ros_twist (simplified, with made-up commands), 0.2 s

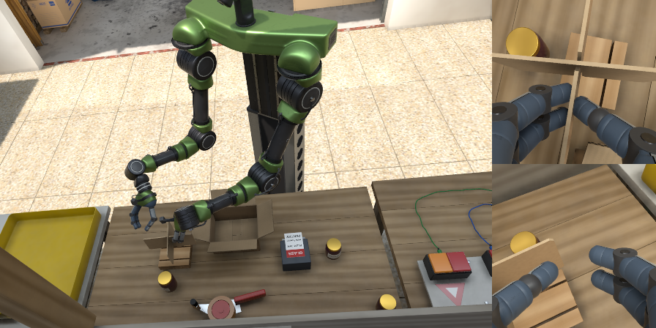R 621 -232 1032, 72 16 -68, 22 -98 0, 26, tips 0 -22 146, 12 21 146, -12 22 147. L 580 -89 999, 31 -27 -91, -77 -63 -8, 0, tips 0 6 145, 12 -8 146, -12 -9 146. Base. Camera 955 651 2273, -50 -41 -76, -52 85 -12

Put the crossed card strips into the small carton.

right_twist: {linear: {x: 0.000, y: 0.000, z: 0.000}, angular: {x: 0.00, y: 0.00, z: 0.00}}
right_gripper: {position: 0.027}
right_thumb: {thumb_x: 0.000, thumb_y: 0.000, thumb_z: 0.000}
right_index: {index_x: 0.000, index_y: 0.000, index_z: 0.000}
right_middle: {middle_x: 0.000, middle_y: 0.000, middle_z: 0.000}
left_twist: {linear: {x: -0.135, y: 0.088, z: 0.172}, angular: {x: 0.00, y: -0.01, z: 0.15}}
left_gripper: {position: 0.000}
left_thumb: {thumb_x: 0.000, thumb_y: 0.000, thumb_z: 0.000}
left_index: {index_x: 0.000, index_y: 0.000, index_z: 0.000}
left_middle: {middle_x: 0.000, middle_y: 0.000, middle_z: 0.000}
cmd_vel: {linear: {x: 0.000, y: 0.000}, angular: {z: 0.00}}
